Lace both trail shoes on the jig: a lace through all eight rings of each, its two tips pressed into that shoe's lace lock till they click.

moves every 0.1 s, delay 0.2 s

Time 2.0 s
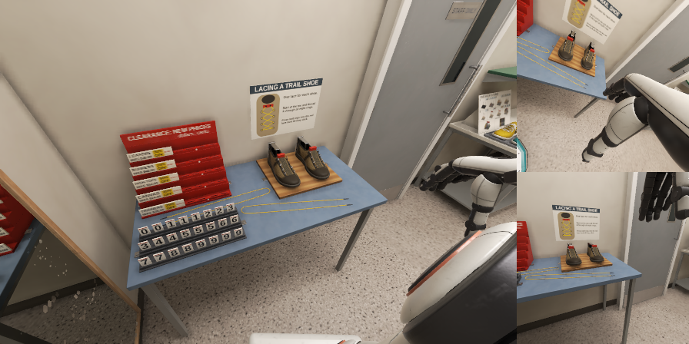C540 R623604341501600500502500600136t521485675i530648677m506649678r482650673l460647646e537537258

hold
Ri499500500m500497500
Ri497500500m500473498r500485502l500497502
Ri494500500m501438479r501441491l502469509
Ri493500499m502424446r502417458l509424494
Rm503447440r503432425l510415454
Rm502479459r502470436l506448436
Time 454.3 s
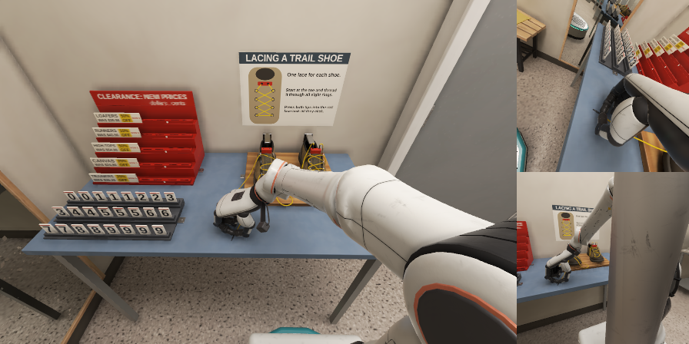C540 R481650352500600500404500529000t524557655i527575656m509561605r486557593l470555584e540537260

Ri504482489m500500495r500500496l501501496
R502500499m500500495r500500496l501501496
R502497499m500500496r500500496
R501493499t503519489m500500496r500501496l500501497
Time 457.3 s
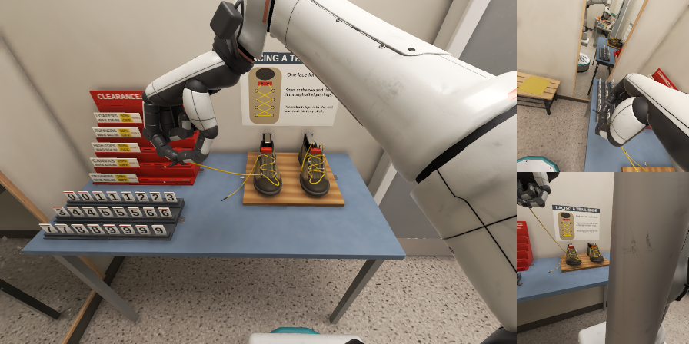C540 R464554326487596474405495531000t524557655i526575656m510564589r485561579l469560572e544537251

R502497508495514496500
R506512518494525492500
R509522527493536487500
R511526531493542485500
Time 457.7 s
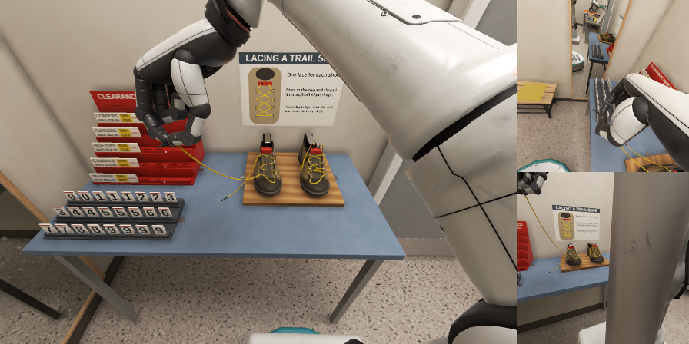C540 R464552330487594470415505552000t524557655i526575656m510564589r485561579l469560572e543537253

R511528533493544484500
R511528534494545485500
R511529535495546485500
R512529534496547487500
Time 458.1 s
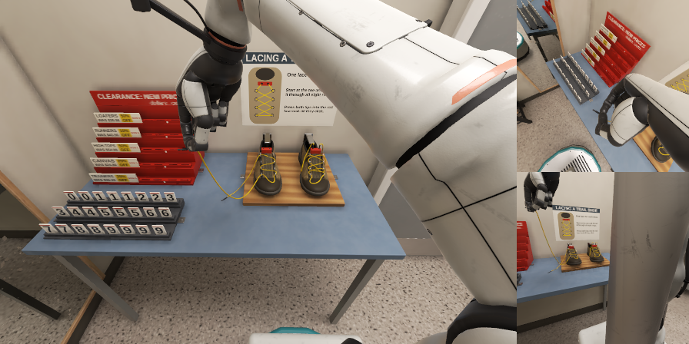C540 R468564344485593467469528591000t524557655i526575656m510564589r485561579l469560572e542537256

R511528533498548489500
R511528533501548491500
R510528532503548493500
R510529531504549494500
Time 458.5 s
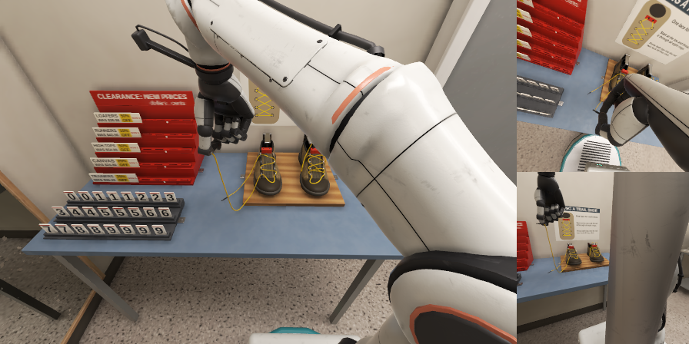C540 R473576359477594477541531585000t524557655i526575656m510564589r485561579l469560572e536537264

R509529531504549494500
R508529532502548496500
R508529533501548500500
R510530534499549505500
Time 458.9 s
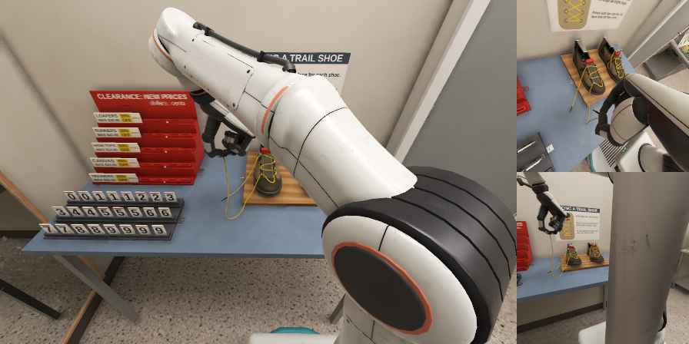C540 R476588375473596501590525535000t524557655i526575656m510564589r485561579l469560572e526540278

R510529534497547509500
R510529534497547513500
R510528534498546516500
R510526532498544517500
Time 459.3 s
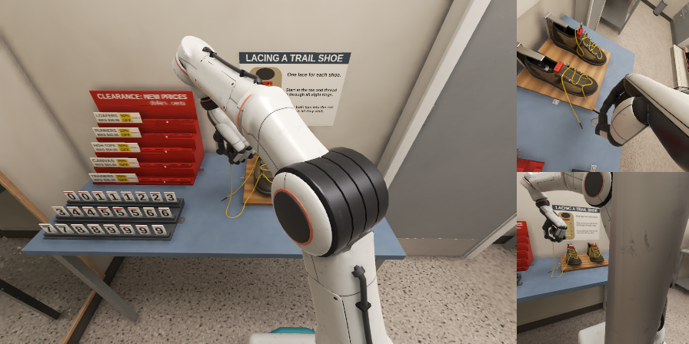C540 R480601391469593520586537465000t524557655i526575656m510564589r485561579l469560572e519548296

R509524530498541517500
R511518524499535514500
R514511516499527511500
R519503508499520507500
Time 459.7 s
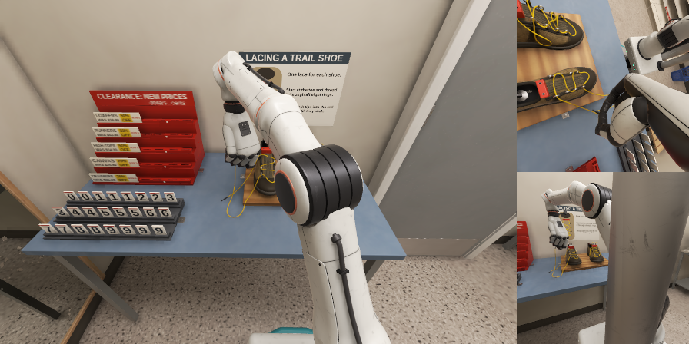C540 R483612405467586538539549422000t524557655i526575656m510564589r485561579l469560572e523554308

R525498503499515504500
R532493497499511502500
R539489493498510501500
R536493493498510500500
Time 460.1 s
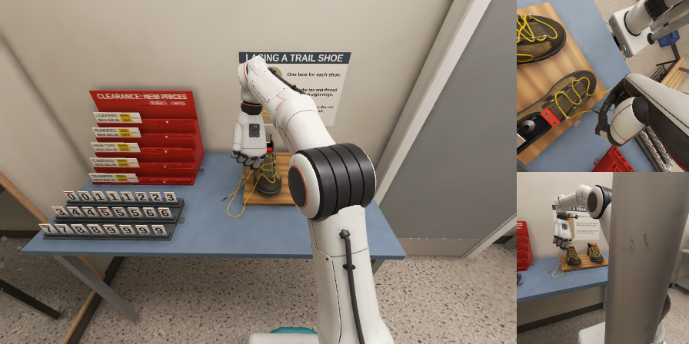C540 R494613407472585544515549414000t524557655i526575656m510564589r485561579l469560572e528552307

R527503495497509499500
R516518498497508499500
R506529500497508499500
R501530500498508499500
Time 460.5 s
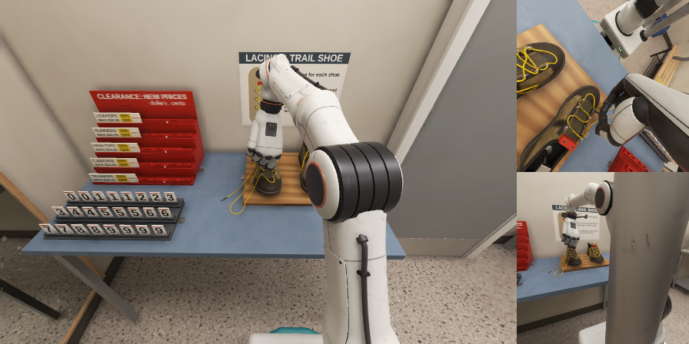C540 R506615406479587545502546411000t524557655i526575656m510564589r485561579l469560572e532550305

R500525501499506499500
R501514506499503500500
R501504513
R501498512
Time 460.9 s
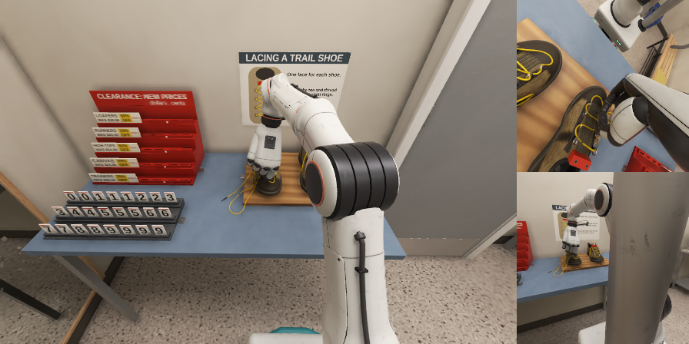C540 R507626407484588544494543410000t524557655i526575656m510564589r485561579l469560572e532552308

hold
R500499500501500500500
hold
hold
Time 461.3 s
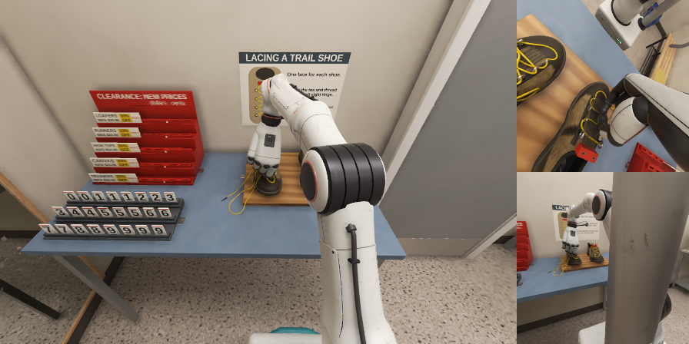C540 R507626411484589544494543410000t524557655i526575656m510564589r485561579l469560572e532554311

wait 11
R501499499
hold
hold
hold
hold
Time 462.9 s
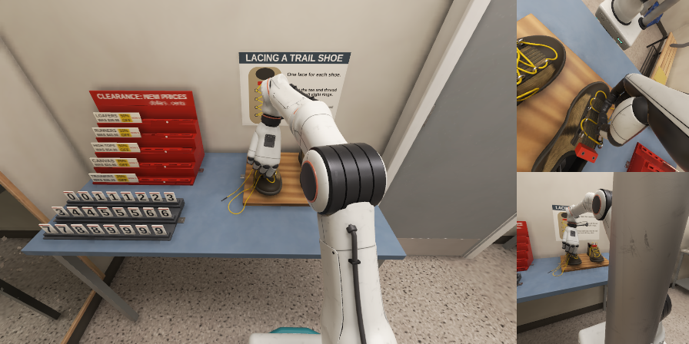C540 R507626411484588544494544410000t524557655i526575656m510564589r485561579l469560572e532554311

hold
hold
hold
hold
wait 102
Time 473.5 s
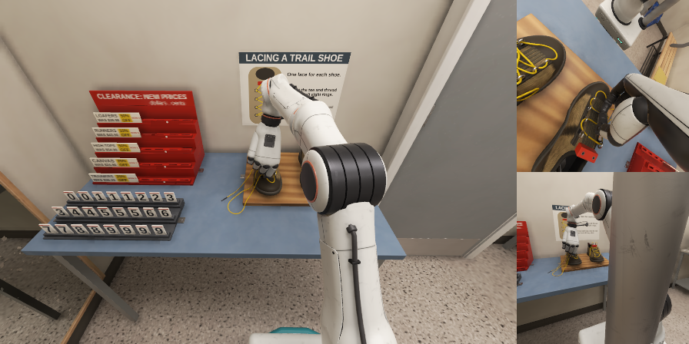C540 R507626411484588544494544410000t524557655i526575656m510564589r485561579l469560572e532554311

hold
R503500499
R504501500
R504501500
R503500499
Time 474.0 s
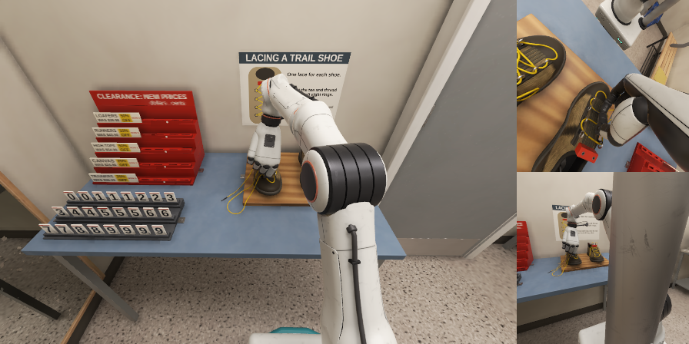C540 R508626411484588544494544410000t524557655i526575656m510564589r485561579l469560572e532554311

R505499499
R507500499
R505500499
hold
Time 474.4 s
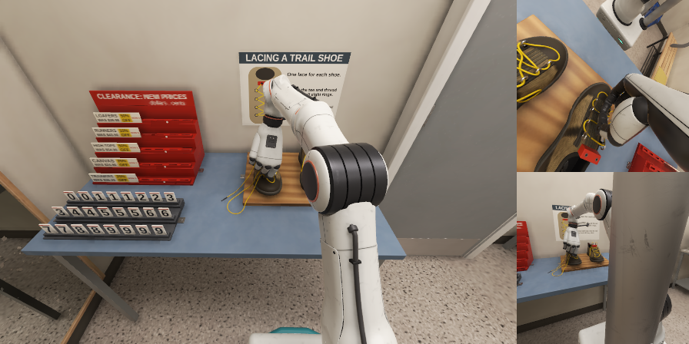C540 R509626411484588544494544410000t524557655i526575656m510564589r485561579l469560572e533554310

hold
hold
R505500499
R508501500
R507500500
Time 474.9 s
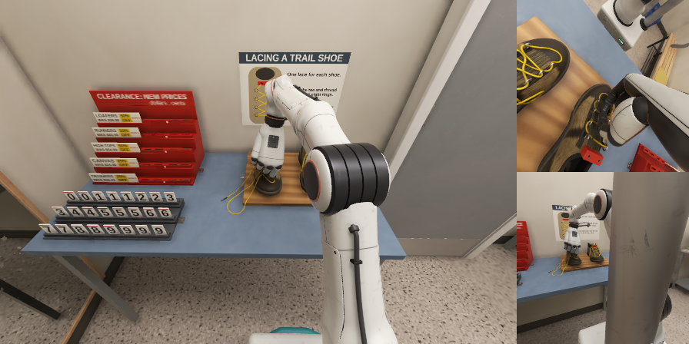C540 R510627411484588544494544410000t524557655i526575656m510564589r485561579l469560572e533554310

hold
hold
hold
R503500499
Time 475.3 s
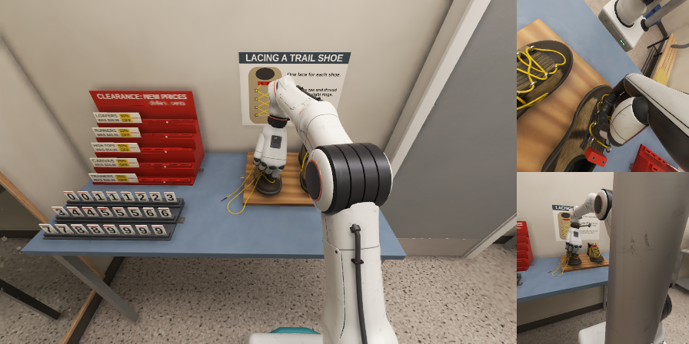C540 R512627411484588544494544410000t524557655i526575656m510564589r485561579l469560572e534554310

R506500499
R505499499
hold
hold
Rt503517490i504484490m499499501r500500501l501499501
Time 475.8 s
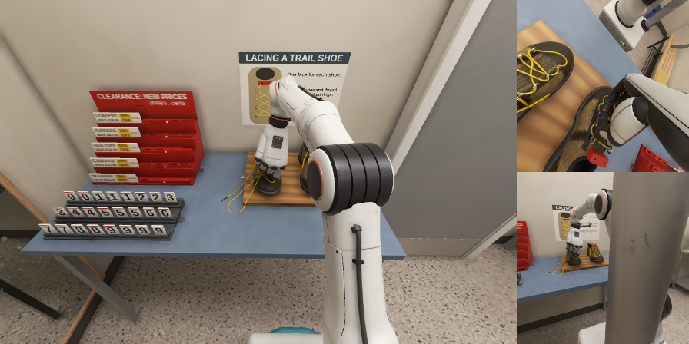C540 R513627411484588544494544410000t524557655i526575657m509564589r485561580l469559572e534554310

Rt501507495i501494495m500497505r500499502l501499502
Rt500495499i499506499m499499509r500498507l501498506
Rt500491501i499510500m500499509r500498508l501498507
R502499499t500490501i498511501m500500506
Rt501491502i499509502m500500503l500499502
Rt501493501m500500503r500500503l500500502
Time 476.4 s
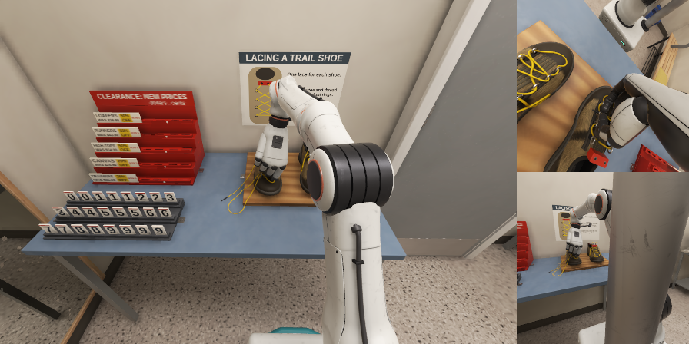C540 R513627411484588544494544410000t523552654i526583656m509562599r486559588l470557580e534554310

Rm500500503l500500502
R501497499t502495502m500500503r500500503l501500502
R499492497m500500503r500499502l501500502
R496488495t501501501i500498499r500499502l501499502
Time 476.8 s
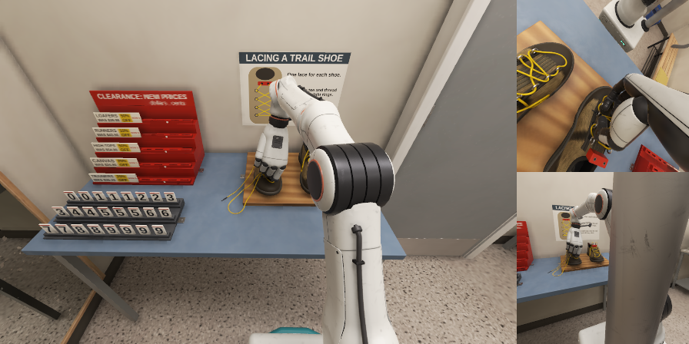C540 R513627411484588544494544410006t524547654i525588657m509562603r486559591l469556582e534554310

R494488495t500507498i500495497m500500499r500499499l501500499
R495491496t500511496i501492496m500500495r500500496l501500496
Rt500501500i500499500m499500501r500499501l500500501
Rt500498501i500500501r500500502
